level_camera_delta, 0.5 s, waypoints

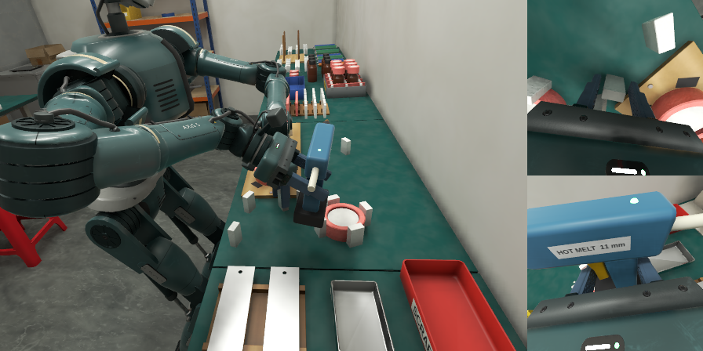R 83 320 477, 84 50 -21, -24 0 -97, 58. L 7 478 657, 0 100 -2, -37 1 93, 46. Base. Camera 513, -4 52 85, 100 8 0

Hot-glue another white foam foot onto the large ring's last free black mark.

R500499500500500500497 L500504500500500500498 B500500500
